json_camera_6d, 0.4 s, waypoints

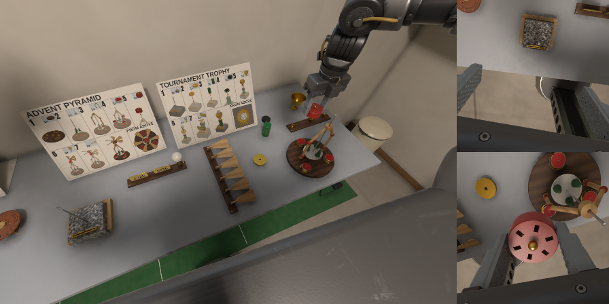R 281 -142 626, 0 58 81, 96 -22 16, 51. L -528 -26 315, 0 58 81, 96 -24 17, 110. Base. Head -17 54. Camera 1491, 0 -58 -81
{"right": {"position": [0.281, -0.142, 0.626], "rotation": [-0.273, -0.783, 0.559, 0.962, -0.221, 0.161], "gripper": 0.051}, "left": {"position": [-0.528, -0.026, 0.315], "rotation": [-0.295, -0.777, 0.555, 0.955, -0.241, 0.171], "gripper": 0.110}, "base": [0.000, 0.000, 0.000], "head": [-0.300, 0.950]}

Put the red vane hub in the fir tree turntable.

{"right": {"position": [0.359, -0.167, 0.642], "rotation": [-0.162, -0.805, 0.571, 0.987, -0.135, 0.090], "gripper": 0.041}, "left": {"position": [-0.529, -0.026, 0.315], "rotation": [-0.295, -0.777, 0.555, 0.955, -0.241, 0.171], "gripper": 0.110}, "base": [0.000, 0.000, -0.001], "head": [-0.300, 0.950]}
